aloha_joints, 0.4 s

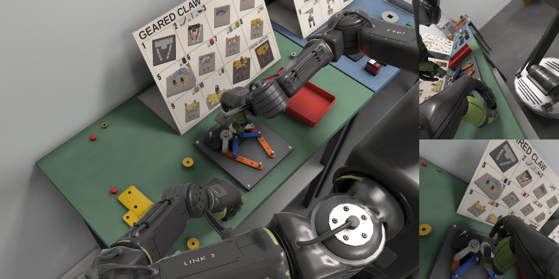R joints 67 15 -90 110 30 -104 108, 431 1 70, 2 1 -100, 95 -30 2, 12, tips 17 28 106, 17 66 108, 7 44 70, -10 41 61, -22 40 55. L joints 94 65 -135 126 96 -26 -46, 277 181 19, -2 0 -100, -1 100 0, 25, tips 15 -26 125, 23 -67 125, 6 -67 125, -10 -40 66, -21 -39 60. Torso joints 387. Base. Camera 16 492 915, 40 -40 -82, -70 -71 0
[1.644, 1.135, -2.349, 2.206, 1.684, -0.448, -0.808, 0.27, 0.015, -0.026, 0.125, 0.023, -0.067, 0.125, 0.006, -0.067, 0.125, -0.010, -0.040, 0.066, -0.021, -0.039, 0.060, 1.168, 0.257, -1.574, 1.917, 0.529, -1.816, 1.876, 0.13, 0.017, 0.028, 0.106, 0.017, 0.066, 0.108, 0.007, 0.044, 0.070, -0.010, 0.041, 0.061, -0.022, 0.040, 0.055, 0.387, 0.000, 0.000, 0.000]

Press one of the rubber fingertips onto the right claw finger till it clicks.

[1.645, 1.139, -2.349, 2.207, 1.687, -0.449, -0.813, 0.27, 0.015, -0.027, 0.125, 0.023, -0.067, 0.125, 0.006, -0.067, 0.125, -0.010, -0.041, 0.066, -0.021, -0.040, 0.060, 1.252, 0.703, -1.637, 2.177, 0.569, -1.355, 1.432, 0.13, 0.017, 0.028, 0.106, 0.018, 0.066, 0.109, 0.007, 0.044, 0.073, -0.010, 0.040, 0.066, -0.021, 0.039, 0.060, 0.386, 0.000, 0.000, 0.000]
